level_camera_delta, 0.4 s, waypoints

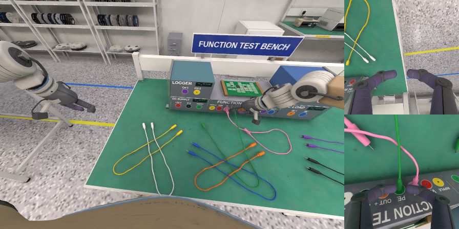R 341 471 413, -19 87 45, -97 -25 7, 17, tips 0 -17 129, 0 16 130. L -335 340 304, 6 96 29, -98 0 20, 19, tips 0 18 130, 0 -17 130. Base. Camera 1383, 0 77 64, 100 0 0

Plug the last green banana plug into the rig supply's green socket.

R423463458504476486501t500500501i500501500 L500500499500500500499t500500500i500500500 B500500500
